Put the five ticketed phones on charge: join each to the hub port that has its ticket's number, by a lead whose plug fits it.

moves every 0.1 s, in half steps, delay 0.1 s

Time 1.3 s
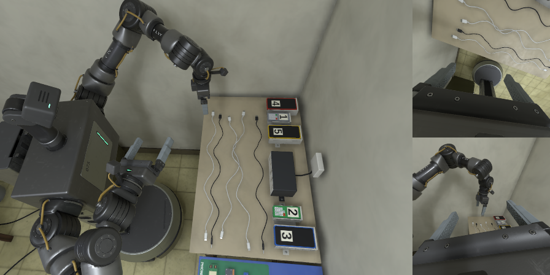C559 R453644336532507594587459473110e439665214 L485697411500600500504500400110e433620446

hold
R500496500 L500498500
R500490500e500490500 L500490500e500490500
R500478500e500478500 L500478500e500478500
R498468501e500468500 L498468501e500466500
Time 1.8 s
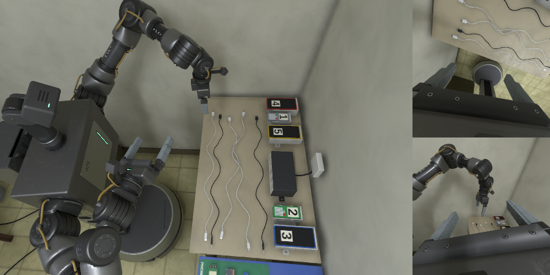C559 R453642336532507594587459473110e439662214 L485695411500600500504500400110e433618446

R498460501e500460500 L498460501e500460500
R498452501e500454500 L500450500e499454498
R500446500e500450500 L500446500e498452496
R500450500e500452500 L500450500e499454498
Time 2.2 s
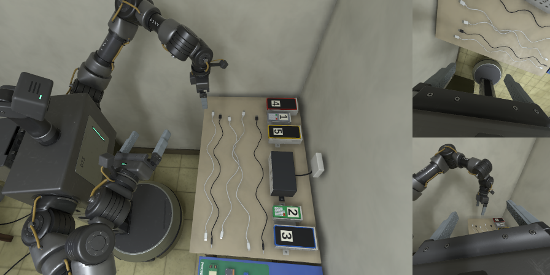C559 R453632336532507594587459473110e439653215 L485685411500600500504500400110e433609446

R500452500e500454500 L500452500e500456500
R500454500e500456500 L500454500e500456500
R500458500e500458500 L500458500e500456500
R498460501e500460500 L500460500e500458500
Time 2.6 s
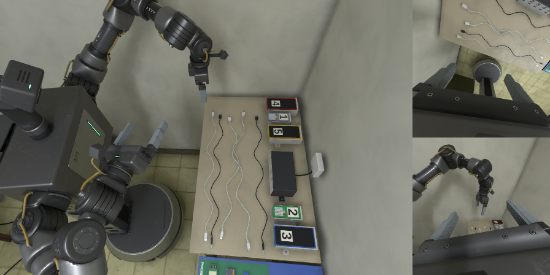C559 R453622336533507594587459473110e439643215 L485675411500600500504500400110e433599446

R500460500e500460500 L500460500e500458500
R500456500e500458500 L498458501e500458500
R500458500e500458500 L498458501e500458500
R498458501e500458500 L500456500e500458500
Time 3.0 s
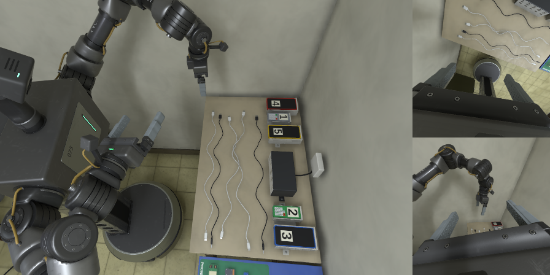C559 R453613336533507594587459473110e439635215 L485667411500600500504500400110e433590446

R500460500e500460500 L500458500e500458500
R500456500e500458500 L500458500e500458500
R499458498e500458500 L500458500e500460500
R498458501e500458500 L500458500e500458500
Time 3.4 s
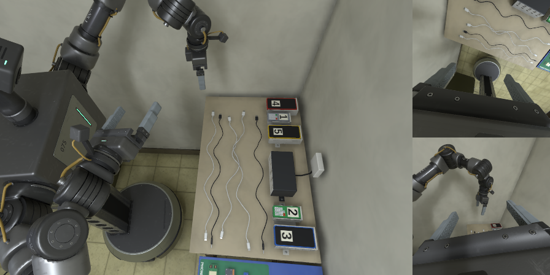C559 R453605336533507594587459473110e439626215 L485658411500600500504500400110e433582446

R498460501e500460500 L500460500e501458502
R500456500e500456500 L500458500e500456500
R500456500e500456500 L500456500e500456500
R500456500e500456500 L498456501e500456500
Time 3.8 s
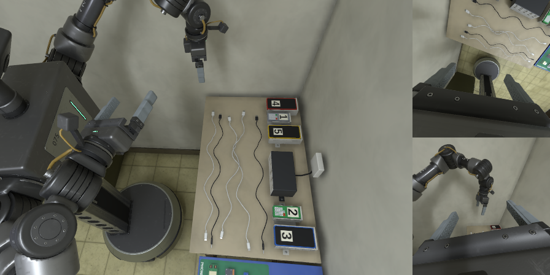C559 R453596336533507594587459473110e439617215 L485649411500600500504500400110e433573445

R500460500e500460500 L498458501e501458502
R500466500e499462498 L500466500e502462504
R500476500e499472498 L500476500e505470504
R500486500 L500486500e504482503
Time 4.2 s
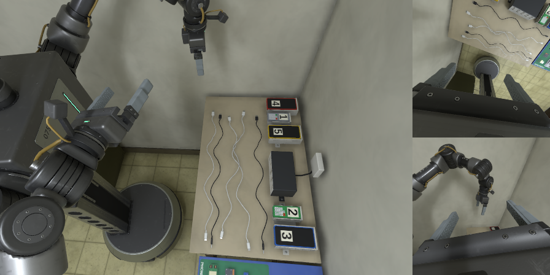C559 R453589336532507594587459473110e439609214 L485642411500600500504500400110e433565446

Le500494500
hold
hold
hold
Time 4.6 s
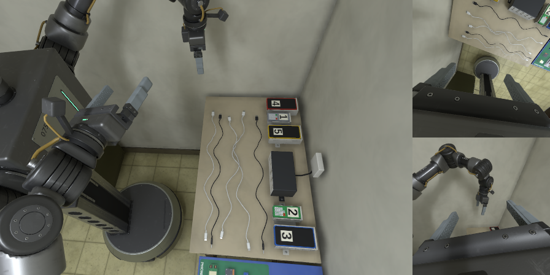C559 R453588336532507594587459473110e439609214 L485641411500600500504500400110e433564446

hold
B501500497
B504500489
B508500477
R503500496 L503502496 B513500463
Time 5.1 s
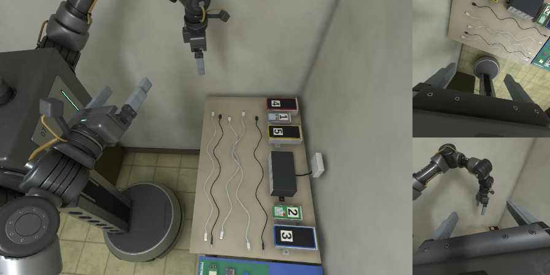C559 R453588334535507593586459470110e436609212 L488641407500600500501500400110e438564444

L505502493 B517499452
B520499442
R503500494 B523499434
B525498427
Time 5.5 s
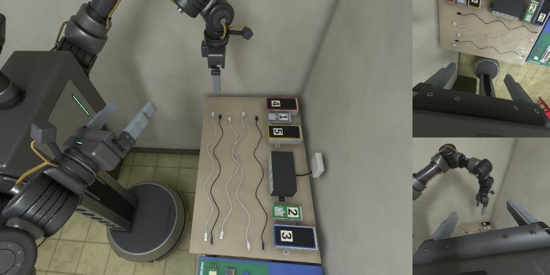C559 R459588317550507586581459457110e422609200 L505642384500600500485500401110e461564428

L499498498 B527498422
R498500496 B528498421
B528498421
B527498422
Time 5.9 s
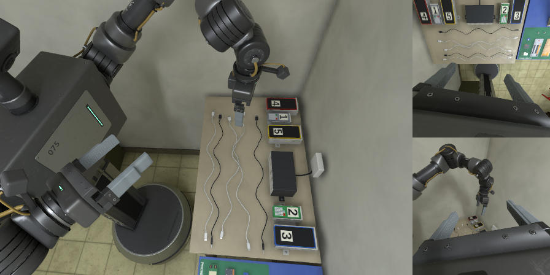C559 R461588292568507573568459440110e398609187 L521641347500600500463500407110e488564401

B526498425
B524498431
B522498439
R497498504 L497498504 B518499450
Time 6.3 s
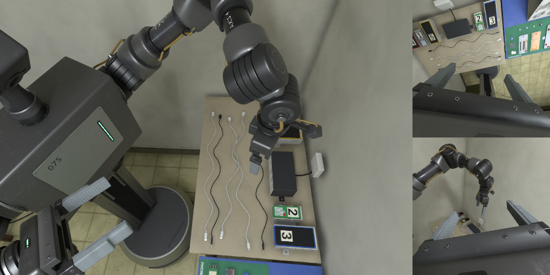C559 R458588271582507557555459427110e374609181 L528641312500600500444500417110e507564371

B514499461
B510499471
R500498509 L499498507 B506499483
L499498507
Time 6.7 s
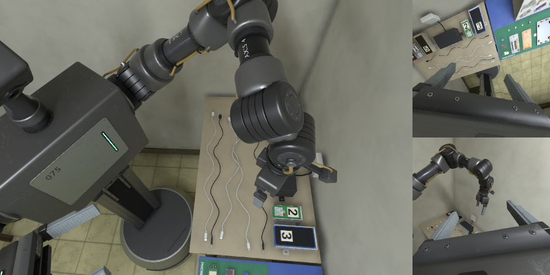C559 R455588262587507550548459422110e365609180 L529641297500600500437500422110e513564358

hold
hold
hold
hold
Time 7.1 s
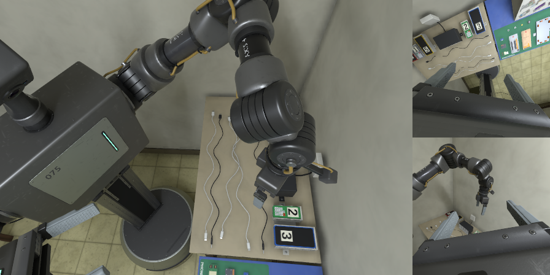C559 R455588263586507550548459422110e365609180 L529641298500600500437500422110e513564358

hold
L502510504499502498460
L503524514498502496460
L507548526494504494460
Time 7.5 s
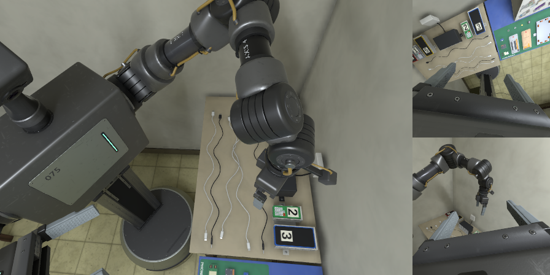C559 R455588262586507550548459422110e365609180 L529644298501600500436500423109e514565360

L513568536493504492500
L515586544492506490460
L515598549491506487460e538550557
L514604551490504485461
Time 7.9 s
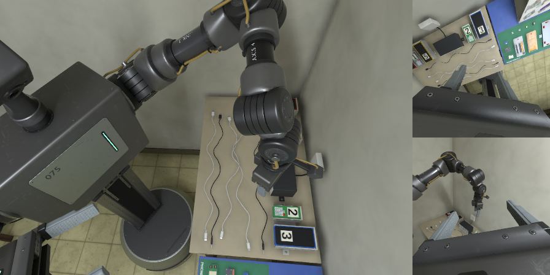C559 R455588262586507550548459422110e365609180 L532661307508599494434501425052e522575370

L514604554492502486500e542576557
L512604555492500486500
L514604554494498485500e536588549
L512602555493496483500e529590545
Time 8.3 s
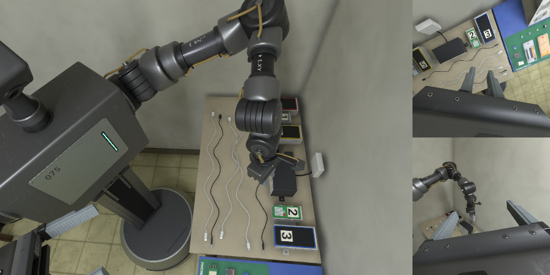C559 R455588262586507550548459422110e365609180 L535683318519598489434504425027e530591381

L510602556493492483500e523586542
L510600556493488483500e518588541
L508602557493486483500e513592541
L507600558493482483500e508592539
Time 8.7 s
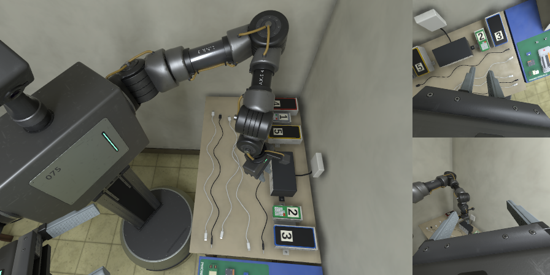C559 R455588262587507550548459422110e365609180 L537704330531594486440508420027e534610389

L505600559491478484500e504598541
L503598560490474482500e497598540
L501598561489470481500e491600542
L501596561487466480500e483596544
